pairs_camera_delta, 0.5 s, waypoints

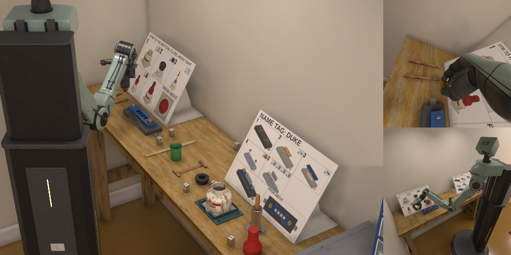R -300 -186 2749, 1 85 52, -6 -52 85, 15, tips 19 38 148, 31 71 150, 8 73 149, -14 51 67. Base. Camera 1366, 0 -86 -52

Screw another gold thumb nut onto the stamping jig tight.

position x=+31 y=+35 z=-42 rotation rx=-0.6 ry=-17.7 rz=-10.4 grip=-14 thumb thumb_x=+5 thumb_y=+37 thumb_z=-16 index index_x=-4 index_y=-20 index_z=-8 middle middle_x=-1 middle_y=-18 middle_z=-9 ring ring_x=+0 ring_y=-1 ring_z=+0 | base forward=+0 left=+0 turn_left=-0.1
